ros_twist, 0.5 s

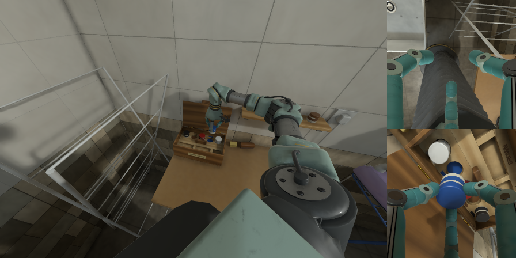R 485 -508 199, 5 -8 -100, 45 89 -5, 36, tips 0 -26 146, 22 13 146, -22 12 146. L 332 299 515, 26 0 -97, 91 -34 24, 55, tips 0 35 147, 30 -18 147, -31 -18 147. Base. Head -38 42. Camera 92 -52 719, 58 -46 -67, -61 -79 0

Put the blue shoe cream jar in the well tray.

right_twist: {linear: {x: 0.014, y: 0.000, z: -0.076}, angular: {x: 0.00, y: 0.00, z: 0.00}}
right_gripper: {position: 0.021}
right_thumb: {thumb_x: 0.000, thumb_y: 0.000, thumb_z: 0.000}
right_index: {index_x: 0.000, index_y: 0.000, index_z: 0.000}
right_middle: {middle_x: 0.000, middle_y: 0.000, middle_z: 0.000}
left_twist: {linear: {x: -0.001, y: 0.000, z: 0.000}, angular: {x: 0.00, y: 0.00, z: 0.00}}
left_gripper: {position: 0.055}
left_thumb: {thumb_x: 0.000, thumb_y: 0.000, thumb_z: 0.000}
left_index: {index_x: 0.000, index_y: 0.000, index_z: 0.000}
left_middle: {middle_x: 0.000, middle_y: 0.000, middle_z: 0.000}
cmd_vel: {linear: {x: 0.000, y: 0.000}, angular: {z: 0.000}}
head: {pan: 0.00, tilt: 0.00}
